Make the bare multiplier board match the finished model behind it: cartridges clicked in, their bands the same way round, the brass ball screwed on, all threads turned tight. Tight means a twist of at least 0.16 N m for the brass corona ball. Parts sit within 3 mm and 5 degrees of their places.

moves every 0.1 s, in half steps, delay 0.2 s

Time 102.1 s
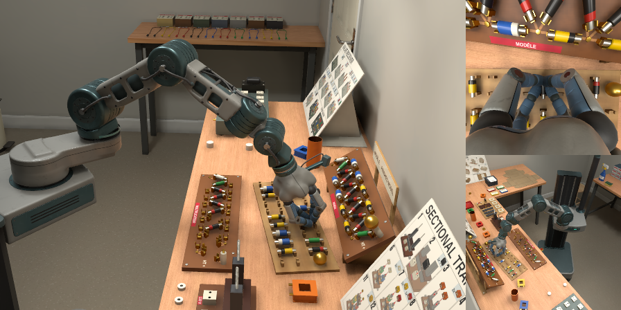C526 R556692549545589504444532423007t500490653i507500652m500516656r483500656e468595565

R500490500
hold
hold
R498484499500502500500
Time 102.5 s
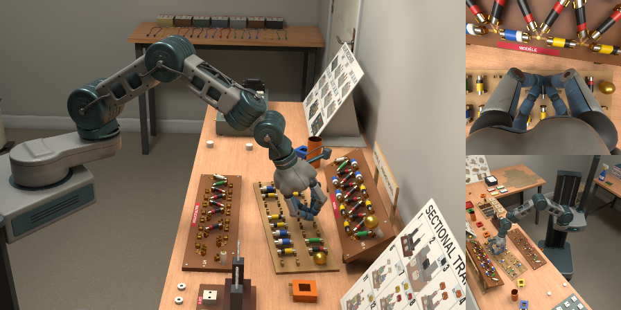C526 R556688549545589504444532423007t500490653i507500652m500516656r483500656e467593565

R491466498502504501500
R466444491500512503500
R435432482499520504500
R400440472499530504500
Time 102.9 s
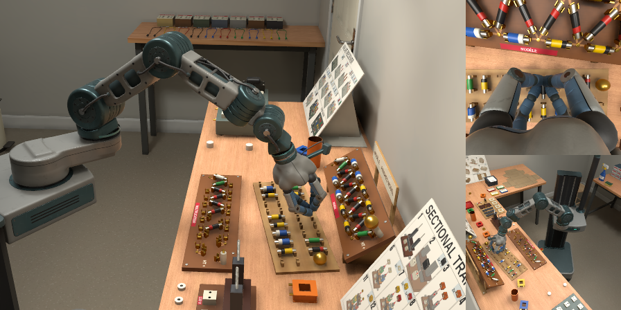C526 R554683549545589504442532425007t500490653i507500652m500516656r483500656e466591566

R372460465502538504500
R356482460509542502500
R353498458514542501500
R355518457512540494500
